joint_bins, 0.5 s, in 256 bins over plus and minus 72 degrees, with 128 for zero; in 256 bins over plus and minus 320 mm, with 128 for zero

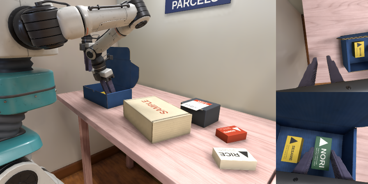R joints 105 18 -120 111 72 -67 111, 460 -74 833, 35 -7 -93, -21 -98 0, 51. L joints 93 33 -84 80 91 -98 35, 536 189 952, 0 0 -100, -21 -98 0, 30. Torso joints 327. Base. Camera -207 -701 1110, 80 54 -27, 56 -83 1

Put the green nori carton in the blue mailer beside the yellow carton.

127 126 126 127 127 130 129 100 128 128 128 128 128 128 128 60 128 128 128 128
